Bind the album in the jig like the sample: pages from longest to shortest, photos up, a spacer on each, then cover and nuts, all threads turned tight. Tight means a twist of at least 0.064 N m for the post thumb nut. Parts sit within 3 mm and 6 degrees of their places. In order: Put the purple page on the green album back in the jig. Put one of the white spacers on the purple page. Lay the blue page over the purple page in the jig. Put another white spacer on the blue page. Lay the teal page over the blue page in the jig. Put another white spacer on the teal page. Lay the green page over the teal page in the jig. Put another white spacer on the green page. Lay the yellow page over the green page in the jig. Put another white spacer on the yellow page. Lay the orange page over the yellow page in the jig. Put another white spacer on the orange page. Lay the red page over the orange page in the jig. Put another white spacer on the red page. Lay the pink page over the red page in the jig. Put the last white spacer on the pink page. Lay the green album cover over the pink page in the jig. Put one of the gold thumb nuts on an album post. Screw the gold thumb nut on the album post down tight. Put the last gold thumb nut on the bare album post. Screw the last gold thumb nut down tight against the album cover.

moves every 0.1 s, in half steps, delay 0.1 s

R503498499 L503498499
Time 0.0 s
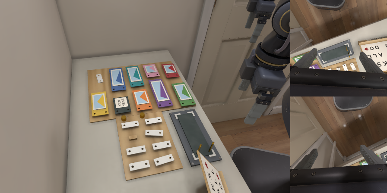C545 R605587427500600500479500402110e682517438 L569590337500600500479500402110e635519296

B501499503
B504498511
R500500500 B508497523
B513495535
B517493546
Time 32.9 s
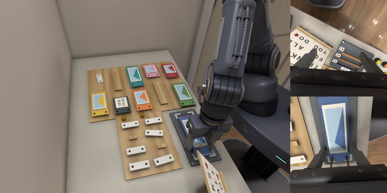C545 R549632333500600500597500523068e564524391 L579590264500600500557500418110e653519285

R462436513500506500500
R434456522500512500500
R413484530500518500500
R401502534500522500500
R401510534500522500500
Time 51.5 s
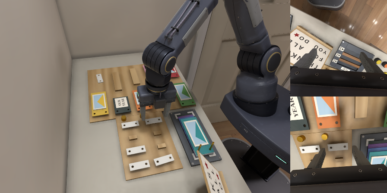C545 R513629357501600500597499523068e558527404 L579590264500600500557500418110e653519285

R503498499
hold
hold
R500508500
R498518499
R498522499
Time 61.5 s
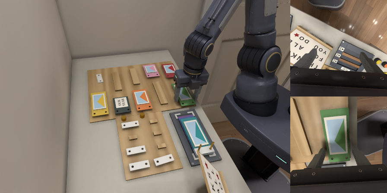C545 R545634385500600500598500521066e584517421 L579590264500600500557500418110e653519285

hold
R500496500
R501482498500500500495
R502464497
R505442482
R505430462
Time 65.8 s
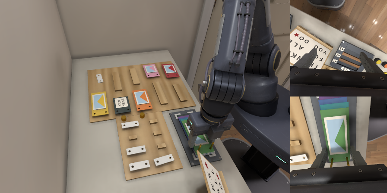C545 R549631333500600500597500523057e564523393 L579590264500600500557500418110e653519285

R502498501
R502498501500500500511
hold
hold
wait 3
R502498501
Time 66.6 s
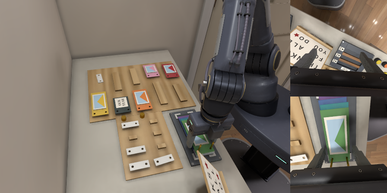C545 R549631333500600500597500522068e564523393 L579590264500600500557500418110e653519285

R500484500
R497468501
R480452498
R456444496
R427462493
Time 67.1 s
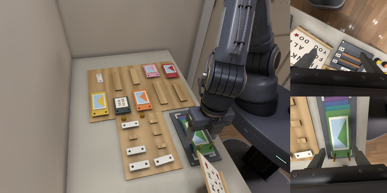C545 R546624333500600500597500523068e566522395 L579590264500600500557500418110e653519285

R406486491
R398506490
R395508490
R396508491499498502500
R398508490
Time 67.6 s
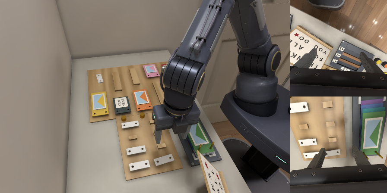C545 R522622330501600500597499523068e558528392 L579590264500600500557500418110e653519285

R398514490
R409520491
R440528495
R470532498
R493522500
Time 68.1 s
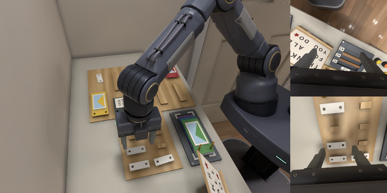C545 R500627328500600500597500523068e547539385 L579590264500600500557500418110e653519285

R500508500
hold
hold
R500508500
R498518499
R498522499
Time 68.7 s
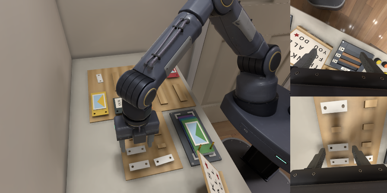C545 R499630328500600500597500523068e545540384 L579590264500600500557500418110e653519285

R500518500
R502512501
R502508501
hold
hold
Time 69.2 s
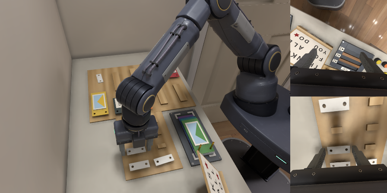C545 R499634327500600500597500523068e544542383 L579590264500600500557500418110e653519285

R502498501500500500486
hold
hold
hold
R502496501
R502482501
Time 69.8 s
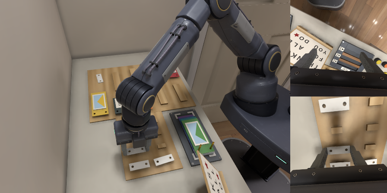C545 R499634327500600500597500523058e544542383 L579590264500600500557500418110e653519285

R504462501500500500495
R519440501
R540430501
R570444500
R593466499
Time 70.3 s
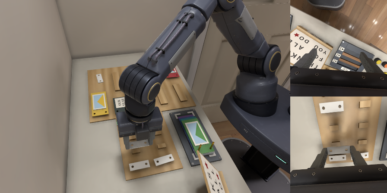C545 R502624327500600500597500523058e548537385 L579590264500600500557500418110e653519285

R608482499
R612488500
R614492501
R612494500
R609492500
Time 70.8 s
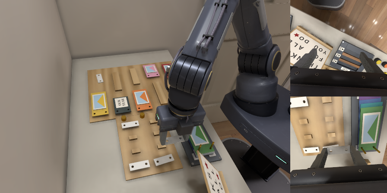C545 R529619327499600500597501523058e560526391 L579590264500600500557500418110e653519285

R602494500
R572506501
R543518501
R516514501
hold
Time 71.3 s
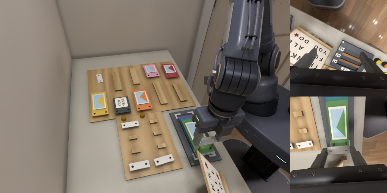C545 R550619327500600500597500523058e567522393 L579590264500600500557500418110e653519285

R502498501
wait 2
R500502500
R500504500
R500508500
R502510501
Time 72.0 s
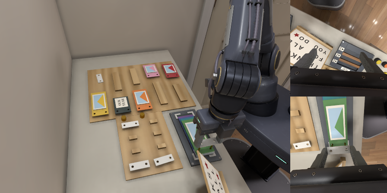C545 R550621327500600500597500523058e567522392 L579590264500600500557500418110e653519285

R502512501
R502512501
R502512501
R502510501
R501510503
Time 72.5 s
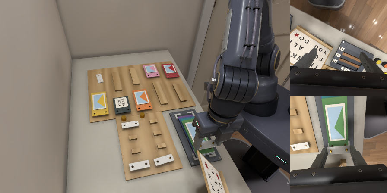C545 R550624327500600500597500523058e566523391 L579590264500600500557500418110e653519285

R501510503
R502512501
R502510501
R502510501
R502510501
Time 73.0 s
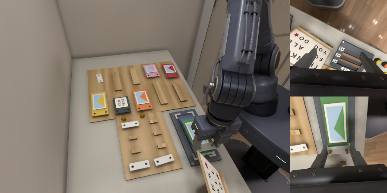C545 R550627327500600500597500523058e565523390 L579590264500600500557500418110e653519285

R502512501
R502512501
R502508501
R502504501
hold
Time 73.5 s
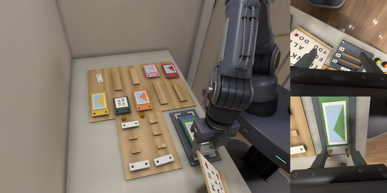C545 R551630327500600500597500523058e564524388 L579590264500600500557500418110e653519285

hold
hold
R502498501500500500511
hold
hold
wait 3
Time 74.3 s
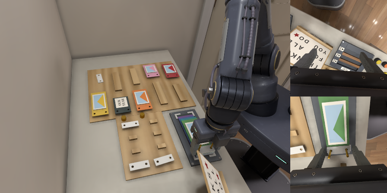C545 R551630327500600500597500523069e564524388 L579590264500600500557500418110e653519285

R499492502
R499478502
R495458504
R482436512
R460434523
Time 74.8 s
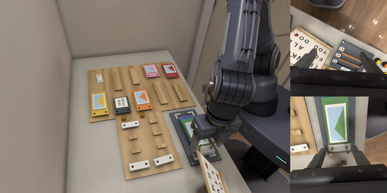C545 R550624327500600500597500523069e565523390 L579590264500600500557500418110e653519285

R431456537
R412486546
R403502549
R403508552
R402508554
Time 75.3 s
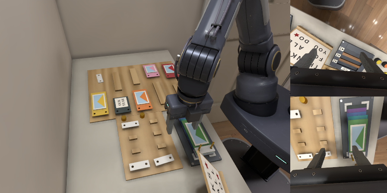C545 R530617337500600500597500523069e564523398 L579590264500600500557500418110e653519285

R400508552
R399508551
R404510550
R404510550
R403508549
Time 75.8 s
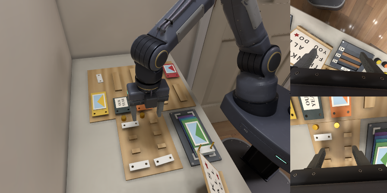C545 R504620350501600500597499523069e556528400 L579590264500600500557500418110e653519285

R404508550
R403508552
R403508552
R405510549
R409516547
